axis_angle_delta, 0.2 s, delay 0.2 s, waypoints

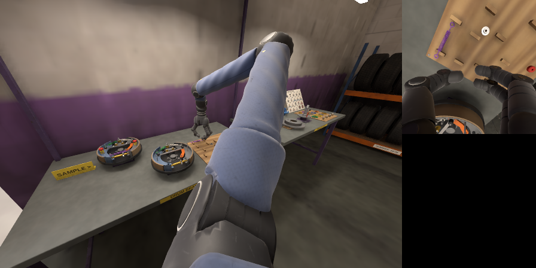R 286 -949 96, 0 1 -100, -96 28 0, 20, tips 0 -23 159, 15 21 160, -15 20 160. Base. Head -76 27. Camera 73 -99 576, 22 -86 -46, -97 -24 0

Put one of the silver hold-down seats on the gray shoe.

position: -5.6 -7.1 -3.7; rotation: -0.03 0.03 -1.00 15.1; gripper: 2.1; thumb: 0.0 -0.1 0.1; index: 0.0 0.0 0.0; middle: 0.0 0.0 0.0
base: 0.0 0.0 0.0
